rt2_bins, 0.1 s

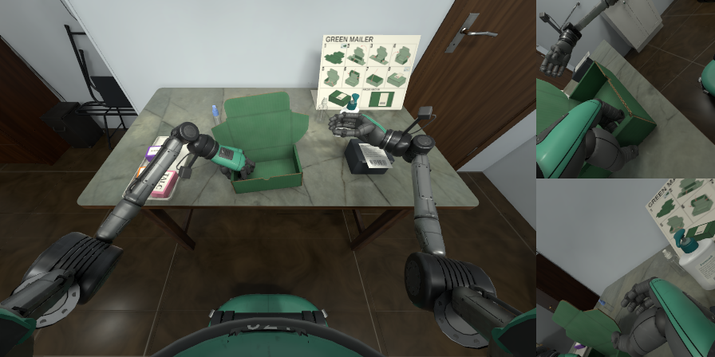R 606 -205 931, 0 100 -9, 100 0 -1, 40, tips 15 19 124, 21 75 125, 4 75 126, -13 75 122, -27 77 109. L 519 101 784, 12 -6 -99, 7 100 -5, 3, tips 17 -30 125, 24 -50 120, 5 -47 118, -12 -77 117, -20 -38 54. Base. Head 0 45. Camera 140 1 1281, 60 0 -80, 0 -100 0

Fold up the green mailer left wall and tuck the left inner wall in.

0 128 128 128 128 128 128 148 128 128 128 128 128 128 128 128 128 128 128 128 128 128 128 128 128 128 128 128 128 255 128 128 128 128 128 128 128 128 128 128 128 128 128 128 128 128 128 128 128 128
